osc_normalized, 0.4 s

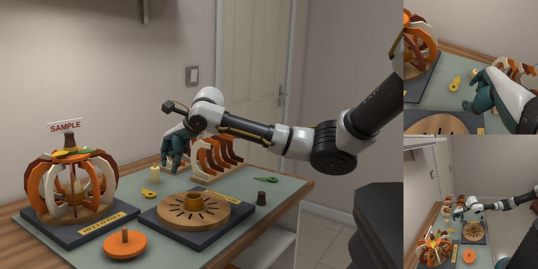R 516 -507 108, 17 16 -97, 68 -73 0, 27, tips 15 18 124, 15 76 125, 6 43 74, -10 40 66, -22 39 59. Base. Camera 279 320 422, 17 -95 -25, -98 -17 1

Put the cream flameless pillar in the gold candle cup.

[0.215, -0.282, 0.005, 0.073, -0.128, -0.433, 0.45, 0.000, 0.000, 0.000, 0.000, 0.000, 0.000, 0.000, 0.000, 0.000, 0.000, 0.000, 0.000, 0.000, 0.000, 0.000, 0.000, 0.000, 0.000]
